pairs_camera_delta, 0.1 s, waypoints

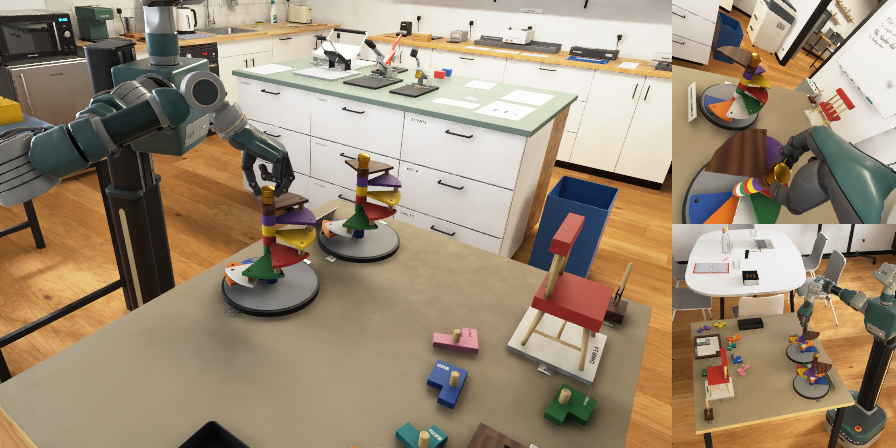R -135 -70 932, -3 88 47, 99 -5 15, 22, tips 15 27 124, 24 65 125, 6 65 125, -10 40 64, -21 39 57. Base. Camera 623, 4 -88 -48

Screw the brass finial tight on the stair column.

position x=-1 y=+0 z=+1 grip=-14 thumb thumb_x=+2 thumb_y=+18 thumb_z=-6 index index_x=-2 index_y=-10 index_z=-3 middle middle_x=-1 middle_y=-9 middle_z=-4 ring ring_x=+0 ring_y=+0 ring_z=-2 little little_x=+0 little_y=+0 little_z=-1 | base forward=+1 left=+0 turn_left=+0.0
